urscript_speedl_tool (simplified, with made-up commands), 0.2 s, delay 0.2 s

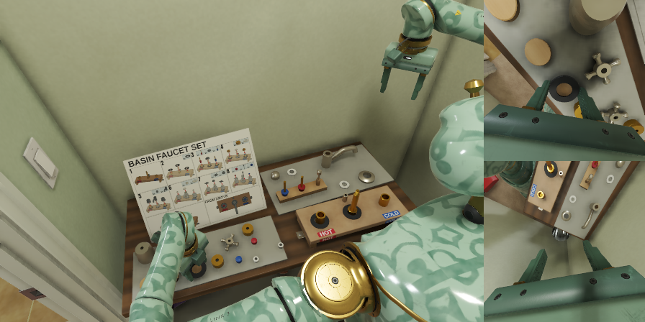R 386 468 710, 1 100 1, -80 0 60, 70. L -216 799 388, 0 100 0, 52 0 85, 54. Base. Camera 1675, -7 70 71, 99 10 0

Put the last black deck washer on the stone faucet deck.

right: speedl(in_tool([0.000, 0.000, 0.000, 0.00, 0.00, 0.00]), a=5)
right: rq_move(93)
left: speedl(in_tool([0.003, 0.002, -0.030, 0.00, 0.00, 0.00]), a=5)
left: rq_move(143)
set_base([0.000, 0.000, 0.00])
